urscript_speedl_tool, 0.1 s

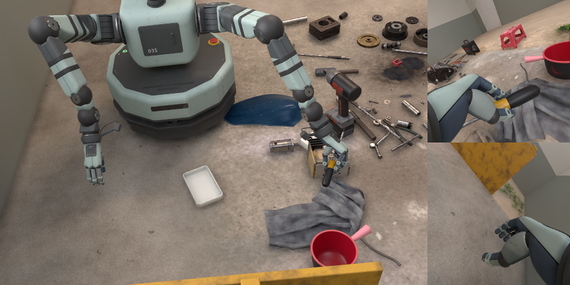R -473 1129 975, 0 100 -9, 5 -9 -99, 46, tips 13 10 104, 18 69 105, 3 69 105, -10 69 102. L 292 1172 985, -11 91 -39, -92 6 39, 18, tips 13 -13 105, 20 -44 106, 5 -44 105, -8 -36 47. Camera 1323, -6 72 69, 100 9 0

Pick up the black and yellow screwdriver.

speedl(in_tool([0.000, 0.000, 0.000, 0.00, 0.00, 0.00]), a=5) # right
rq_move(109) # right
set_thumb([0.000, 0.000, 0.000]) # right
set_index([0.000, 0.000, 0.000]) # right
set_middle([0.000, 0.000, 0.000]) # right
set_ring([0.000, 0.000, 0.000]) # right
speedl(in_tool([0.135, 0.179, 0.055, -0.25, 0.09, 0.46]), a=5) # left
rq_move(246) # left
set_thumb([0.000, 0.000, 0.000]) # left
set_index([0.000, 0.000, 0.000]) # left
set_middle([0.000, 0.000, 0.000]) # left
set_ring([0.000, 0.000, 0.000]) # left
